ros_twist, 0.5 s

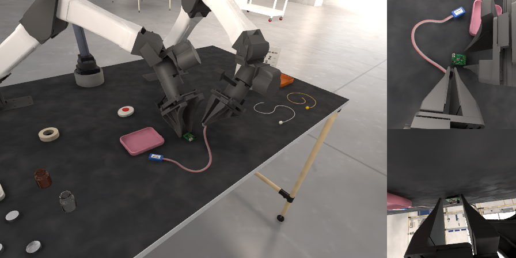R 458 130 14, 70 9 -71, -15 99 -2, 35. L 496 174 58, 4 -62 -78, -100 -6 0, 8. Camera 899 -188 418, -63 51 -59, 58 81 8

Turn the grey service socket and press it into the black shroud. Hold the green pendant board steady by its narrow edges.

right_twist: {linear: {x: 0.000, y: 0.000, z: 0.000}, angular: {x: 0.00, y: 0.00, z: 0.00}}
right_gripper: {position: 0.035}
left_twist: {linear: {x: 0.007, y: -0.001, z: -0.003}, angular: {x: -0.01, y: 0.08, z: 0.13}}
left_gripper: {position: 0.004}
